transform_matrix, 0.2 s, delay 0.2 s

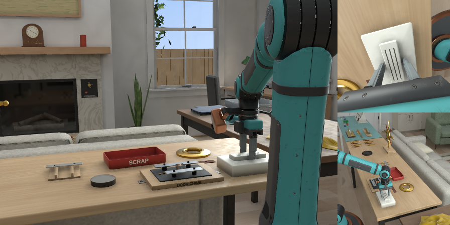R 465 -193 52, 0 0 -100, -100 10 0, 50. Camera -488 480 374, 92 -37 -15, -38 -93 -2
matrix: -0.097 -0.995 0.001 0.465 -0.995 0.097 -0.001 -0.193 0.001 -0.001 -1.000 0.052; gripper: 0.050

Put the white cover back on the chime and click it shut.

matrix: -0.097 -0.995 -0.001 0.465 -0.995 0.097 -0.001 -0.192 0.001 0.001 -1.000 0.052; gripper: 0.029
